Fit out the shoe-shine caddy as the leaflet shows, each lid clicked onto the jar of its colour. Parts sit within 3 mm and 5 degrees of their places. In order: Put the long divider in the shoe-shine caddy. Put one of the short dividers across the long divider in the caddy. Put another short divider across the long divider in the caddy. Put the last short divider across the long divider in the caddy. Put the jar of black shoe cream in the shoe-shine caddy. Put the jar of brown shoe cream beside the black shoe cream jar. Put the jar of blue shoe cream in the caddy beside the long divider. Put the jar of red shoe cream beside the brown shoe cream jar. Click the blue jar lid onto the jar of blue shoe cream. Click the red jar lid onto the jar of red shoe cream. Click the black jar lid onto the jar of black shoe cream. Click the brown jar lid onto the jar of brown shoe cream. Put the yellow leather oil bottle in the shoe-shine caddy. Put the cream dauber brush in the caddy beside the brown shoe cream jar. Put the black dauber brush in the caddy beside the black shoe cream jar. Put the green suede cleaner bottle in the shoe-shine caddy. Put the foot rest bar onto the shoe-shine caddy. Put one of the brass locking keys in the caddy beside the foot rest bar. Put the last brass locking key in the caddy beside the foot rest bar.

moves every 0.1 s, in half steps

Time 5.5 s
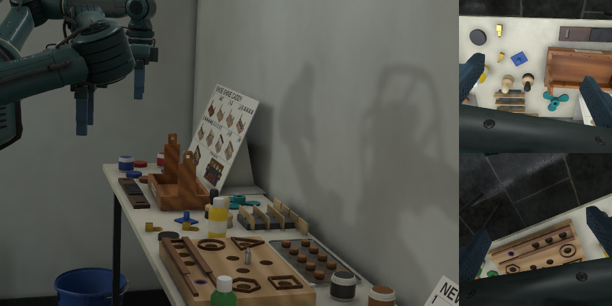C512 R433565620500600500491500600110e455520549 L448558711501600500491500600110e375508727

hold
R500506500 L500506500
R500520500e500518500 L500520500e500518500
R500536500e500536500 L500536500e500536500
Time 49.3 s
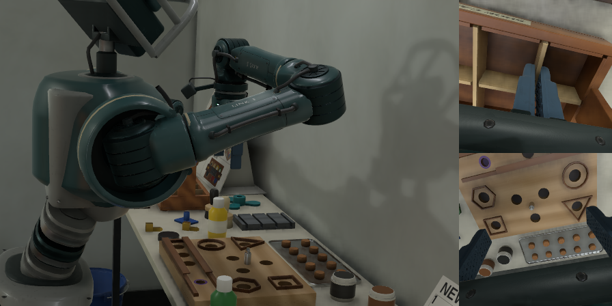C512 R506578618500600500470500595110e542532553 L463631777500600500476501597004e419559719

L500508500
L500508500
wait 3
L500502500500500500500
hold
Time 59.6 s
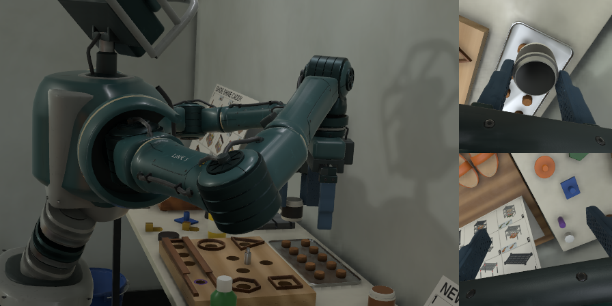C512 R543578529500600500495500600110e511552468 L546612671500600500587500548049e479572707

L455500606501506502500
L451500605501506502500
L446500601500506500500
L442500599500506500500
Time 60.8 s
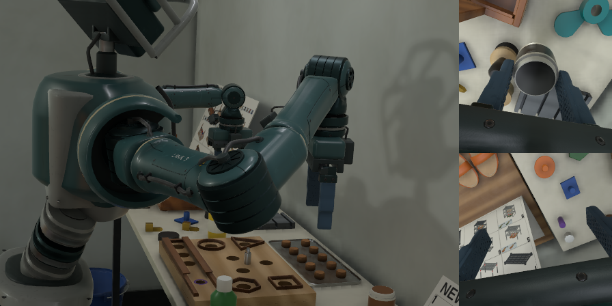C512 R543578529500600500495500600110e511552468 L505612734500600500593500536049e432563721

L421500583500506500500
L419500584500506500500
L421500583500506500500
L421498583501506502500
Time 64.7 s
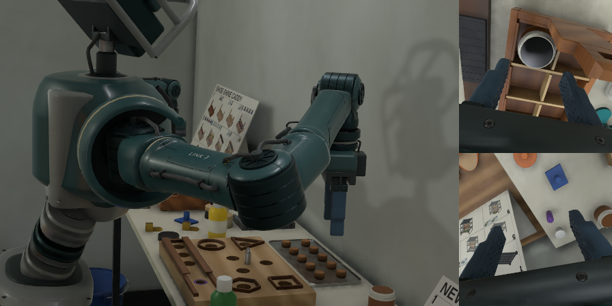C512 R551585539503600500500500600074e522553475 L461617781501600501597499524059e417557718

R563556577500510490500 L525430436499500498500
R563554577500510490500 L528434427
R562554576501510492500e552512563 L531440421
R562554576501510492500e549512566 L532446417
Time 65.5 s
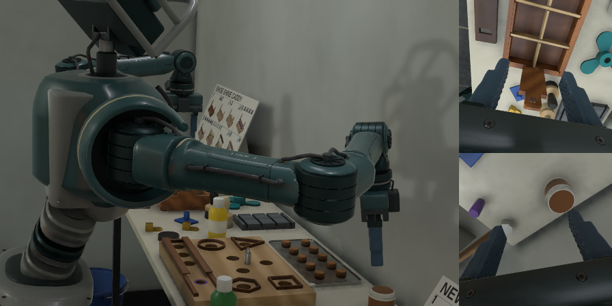C512 R578610572514599497515501599072e542560503 L474592746501600501597499524059e406549714

R541558547499506493500 L537500403
R526552528 L536512406
R513536513500502497500 L531522421
R504516505 L521528447
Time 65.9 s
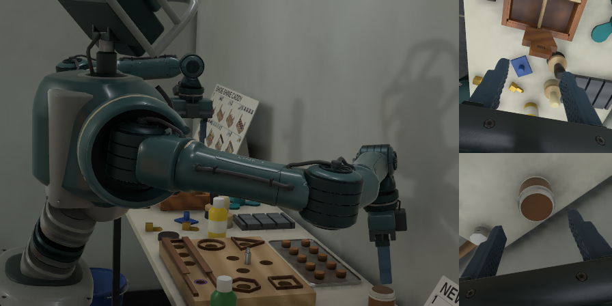C512 R584620579516599496518501598072e545564512 L480594729501600501597499524059e407549715

L511524473
hold
L500502497498500501500
hold
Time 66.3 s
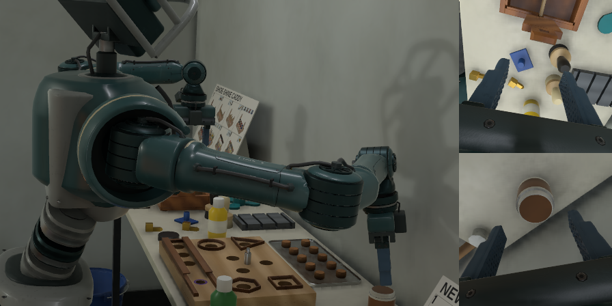C512 R584621579517599496518500598072e545565512 L482597723501600500597499524059e408550715

hold
R500512503
R498526504502498499500
R497534503
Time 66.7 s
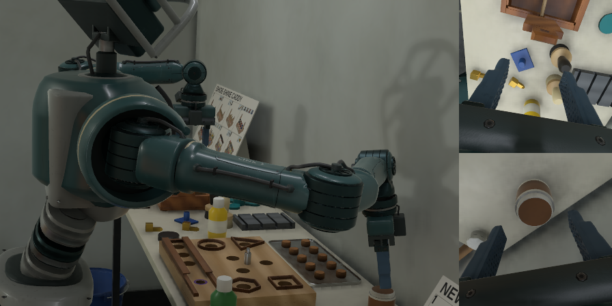C512 R584623579517598496518500598072e545566512 L482597723500600500597500524059e408550715

R498534501
R500532500
R500528500
R500514500
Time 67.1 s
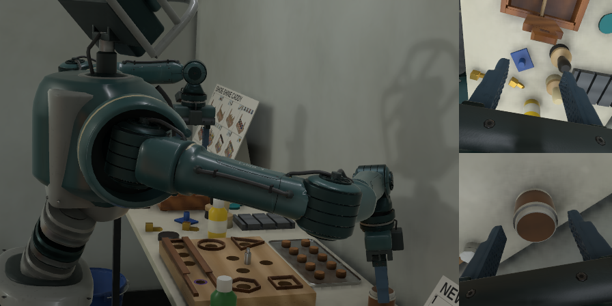C512 R583630579517598497517500598072e545569512 L482597723500600500597500524059e408550715

hold
hold
R500500500500500500460
R500500500500500500460
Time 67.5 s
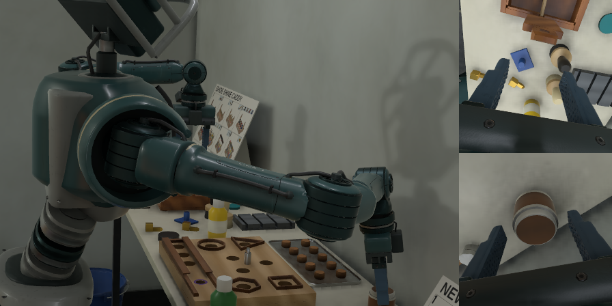C512 R583631580517598497517500598067e545569512 L482597723500600500597500524059e408550715

R500500500500500500460
R500500500500500500460
R500500500500500500460
R500500500500500500490
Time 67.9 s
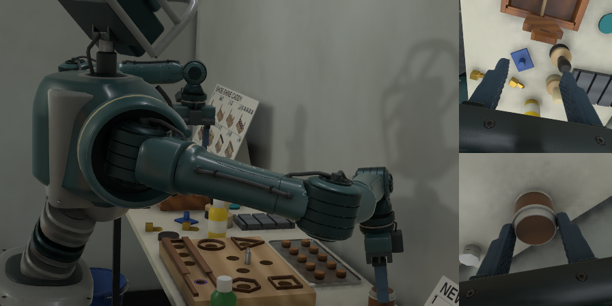C512 R583631580517598497517500598049e545569512 L482597723500600500597500524059e408550715

R500500500500500500490
R500500500500500500490
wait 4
R497482505500502500500 L500480500
R492460512500504500500 L501462502
R481438531500510500500 L501452502
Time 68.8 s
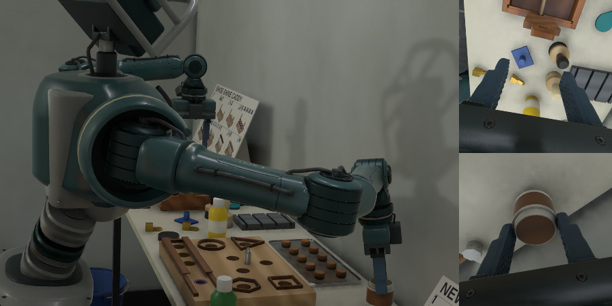C512 R582625581517598497520500598049e545567513 L482592723500600500597500524059e408550715

R471428547500516500500 L500456500
R461426560500522500500 L500472500
R456428567500524500500
R453428572500526500500
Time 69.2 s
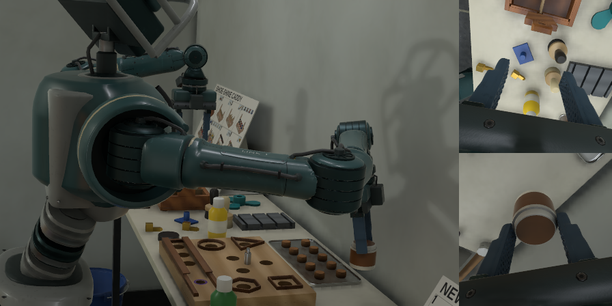C512 R574610594517598494535500594049e548561522 L482587723500600500597500524059e410551716

R453428575501526502500
R450428575501528502500e503450580
R450428575500528500500e497434578
R451428576500526500500e488422580
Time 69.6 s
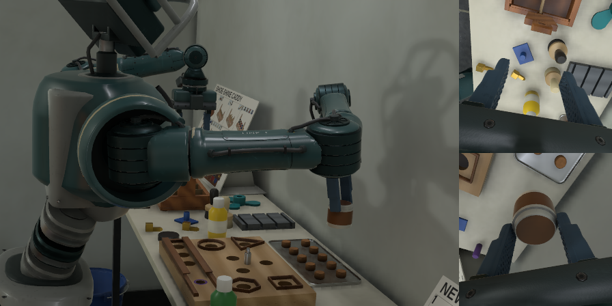C512 R564595610515598491553499585049e548551538 L482587723500600500597500524059e410551716

R451428576501526502500e479420582
R451428576501526502500e471422581
R452430573500526500500e461424579
R462444557502520499500e465446562
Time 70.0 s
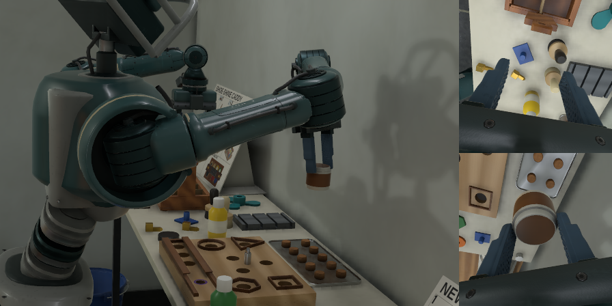C512 R555582624513598488567500574049e542535555 L482587723500600500597500524059e410551716

R473462540502514499500e476472543
R487482519
R497494505500502500500
hold
hold
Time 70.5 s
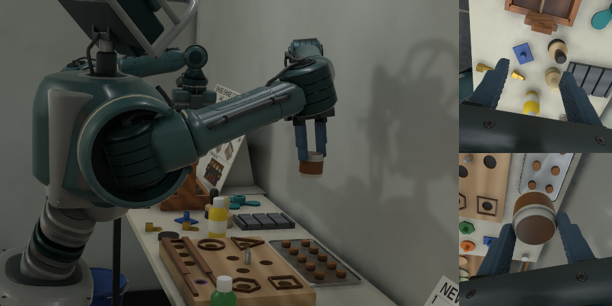C512 R551577629513598488571499570049e539531561 L482587723500600500597500524059e410551716

R500500500
hold
B500501500
B499503500
B498506500
B498508500
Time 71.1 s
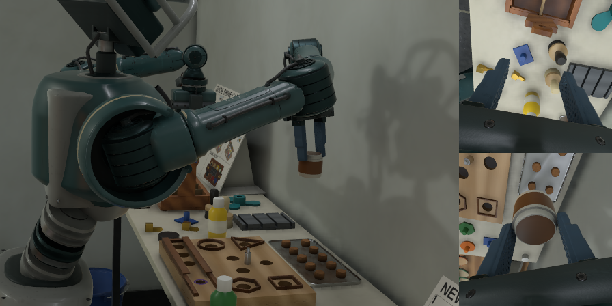C512 R550577630513598488571499570049e538531562 L482587724500600500597500524059e409551717

B497510500
B497512500
B496515500
B496517500
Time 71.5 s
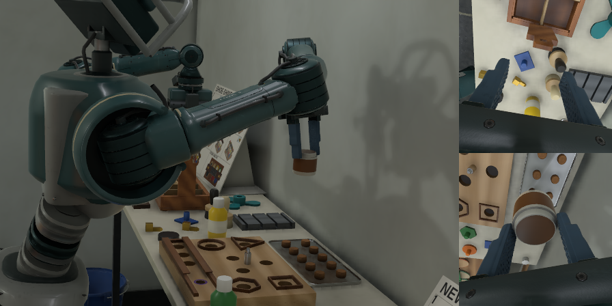C512 R548577634513598488571499570049e536531567 L479587728500600500597500524059e406551721

B495519500
B494521500
B493523500
B493525500
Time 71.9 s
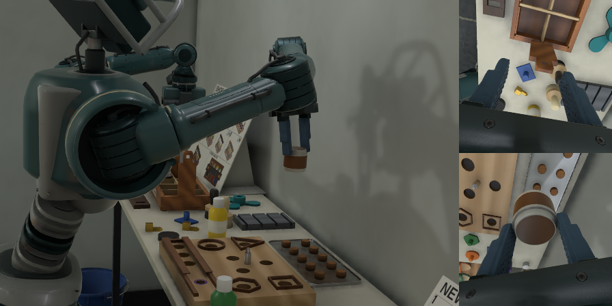C512 R543577642513598488571499570049e531531574 L474587736500600500597500524059e401551729

B493527500
B493529500
B492530500
B491531500
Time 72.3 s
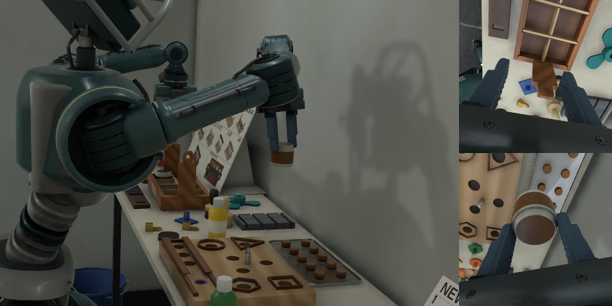C512 R537577651513598488571499570049e524531585 L468587745500600500597500524059e395551739

B491533500
B491535499
B490536499
B490537500
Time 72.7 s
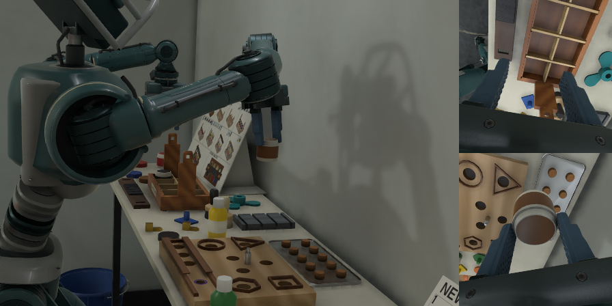C512 R528577665513598488572499570049e516531597 L460587760500600500597500524059e387551752

B490538500
B490539500
B489540500
B489540500
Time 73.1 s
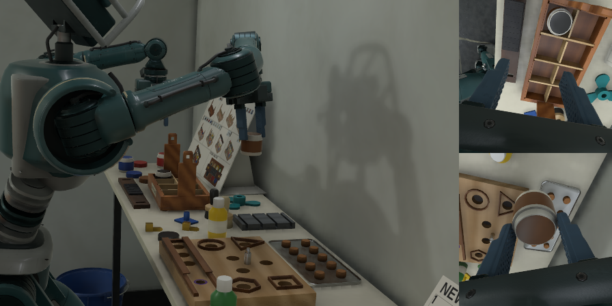C512 R520577678513598488572499570049e507531611 L452587772500600500597500524059e378551766

B489541500
B489541500
B488542500
B488542500
